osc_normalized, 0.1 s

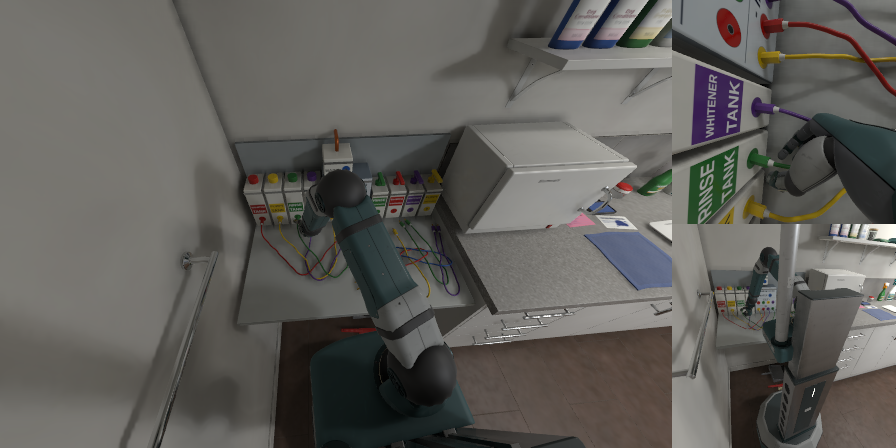R 687 217 902, 75 58 -33, -4 -45 -89, 12, tips 15 28 124, 15 66 126, 7 44 74. Base. Head -10 49. Camera 17 160 1661, 64 -11 -76, -17 -99 0

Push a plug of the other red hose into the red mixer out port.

[-0.011, -0.010, 0.009, 0.000, 0.000, 0.000, 0.73, 0.000, 0.000, 0.000, 0.000, 0.000, 0.000, 0.000, 0.000, 0.000, 0.000, 0.000, 0.000, 0.000, 0.000]
